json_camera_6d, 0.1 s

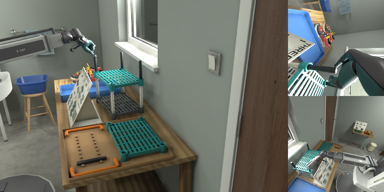R -346 -284 1828, 62 62 49, -32 -36 87, 13, tips 15 25 122, 15 70 123, 7 36 86, -9 31 77, -18 31 68. Base. Camera 738, -2 -93 -36
{"arm": {"position": [-0.346, -0.284, 1.828], "rotation": [-0.718, 0.696, 0.024, -0.323, -0.363, 0.874], "gripper": 0.013, "thumb": [0.015, 0.025, 0.122], "index": [0.015, 0.070, 0.123], "middle": [0.007, 0.036, 0.086], "ring": [-0.009, 0.031, 0.077], "little": [-0.018, 0.031, 0.068]}, "base": [0.000, 0.000, 0.000]}

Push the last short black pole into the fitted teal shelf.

{"arm": {"position": [-0.344, -0.297, 1.812], "rotation": [-0.740, 0.672, 0.041, -0.297, -0.381, 0.876], "gripper": 0.010, "thumb": [0.015, 0.026, 0.122], "index": [0.015, 0.067, 0.123], "middle": [0.006, 0.036, 0.087], "ring": [-0.008, 0.031, 0.077], "little": [-0.017, 0.033, 0.071]}, "base": [0.000, 0.000, 0.000]}
